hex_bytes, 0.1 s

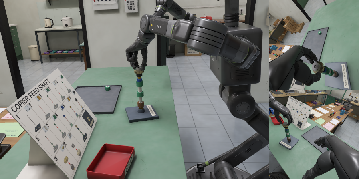R 106 202 1388, 13 91 -40, -95 0 -32, 96, tips 15 -12 123, 21 106 124, 4 106 125, -13 107 122, -28 104 102. L 5 295 1072, 0 100 0, 63 0 -78, 35, tips 14 -22 124, 24 -72 125, 7 -72 125, -10 -40 66, -21 -39 60. Base. Camera 540, -2 35 94, 100 6 0

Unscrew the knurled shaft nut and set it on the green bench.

8008008008008008000008008008008008008008008008008008008008008008007F88058027FC7F9A57A2C800800800800800800800800800800800800800800800800800800
